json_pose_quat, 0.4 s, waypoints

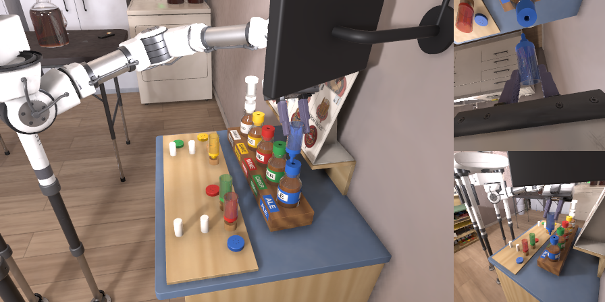R 843 -68 271, 11 -63 -77, 98 18 0, 32. Base. Camera 674 -652 606, 3 83 -56, 100 -3 1
{"arm": {"position": [0.843, -0.068, 0.271], "rotation": [0.262, 0.602, 0.721, -0.220], "gripper": 0.032}, "base": [0.000, 0.000, 0.000]}

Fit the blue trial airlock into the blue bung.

{"arm": {"position": [0.854, -0.052, 0.265], "gripper": 0.026}}
